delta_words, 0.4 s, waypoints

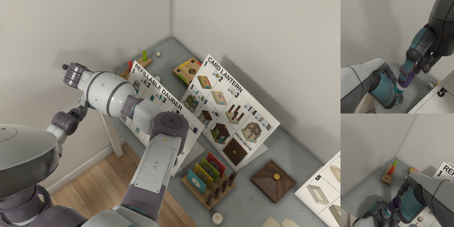R -288 1086 809, -2 100 1, 74 1 68, 18, tips 20 31 153, 23 83 154, 9 55 79. L -296 1157 803, 80 50 32, 37 0 -93, 15, tips 23 -34 153, 23 -83 154, 9 -56 79. Base. Camera 1191, 0 85 53, 100 0 0

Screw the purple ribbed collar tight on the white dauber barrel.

R left 1 up 1 near 1 tipnear 1 cw 32 tipright 1 close 2t500500500i500499500m500501499 L down 2 tipaway 0 close 15t500479494i504524492m500501501 B500500500
